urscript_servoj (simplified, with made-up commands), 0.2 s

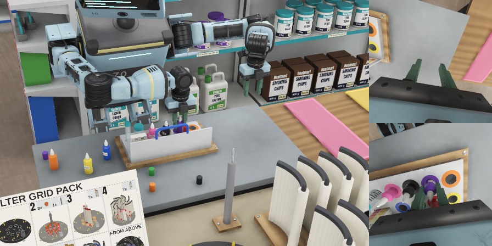R joints 118 -8 -92 88 -91 89 -84, 389 134 63, 0 -1 -100, 0 100 -1, 26. L joints 148 80 -106 115 100 -100 35, 412 429 169, 0 0 -100, 0 100 0, 45. Torso joints 376. Base. Camera 1914 -425 1142, -78 30 -55, 34 94 2
right: servoj([2.0624, -0.1479, -1.5982, 1.5362, -1.5851, 1.5518, -1.4615])
right: rq_move(194)
left: servoj([2.5867, 1.4023, -1.8441, 2.0025, 1.7407, -1.7438, 0.6062])
left: rq_move(152)
set_torso([0.376])
set_base([0.000, 0.000, 0.0000])

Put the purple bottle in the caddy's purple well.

right: servoj([2.0488, -0.1472, -1.6121, 1.5369, -1.5997, 1.5382, -1.4610])
right: rq_move(203)
